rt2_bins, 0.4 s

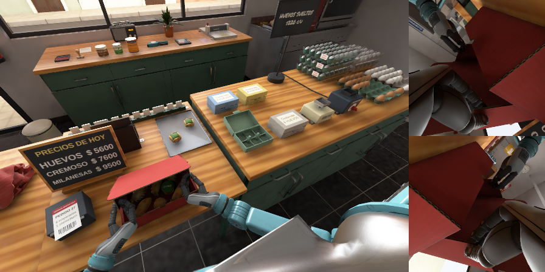R 420 -121 134, 100 -1 9, 0 99 11, 0, tips 15 36 124, 20 47 124, 4 50 122. L 420 118 134, 100 -2 8, 3 99 -14, 3, tips 11 -31 124, 19 -47 124, 4 -52 123. Base. Head -26 46. Camera 102 -35 686, 63 -30 -72, -43 -90 0

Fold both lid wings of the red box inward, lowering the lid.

0 128 128 128 119 126 129 255 128 128 128 128 127 128 128 128 128 97 139 132 121 133 124 174 130 139 129 128 113 129 128 116 130 128 128 128 128 128
